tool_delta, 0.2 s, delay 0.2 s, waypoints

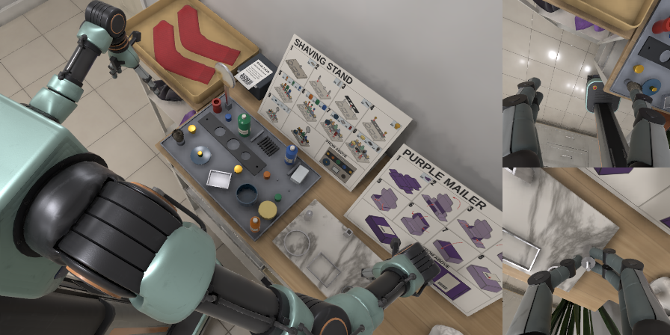R 335 966 112, 0 100 0, 98 0 -18, 8, tips 0 -13 145, 12 13 146, -12 12 145. L -355 843 674, 0 100 0, 88 0 -47, 126, tips 0 75 145, 12 -74 147, -12 -74 147. Base. Camera 1032, 0 91 41, 100 0 0

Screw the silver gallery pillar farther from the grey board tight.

R502500500499501607492t500524487i500479490m500482492 L500499501500500500500 B501500500
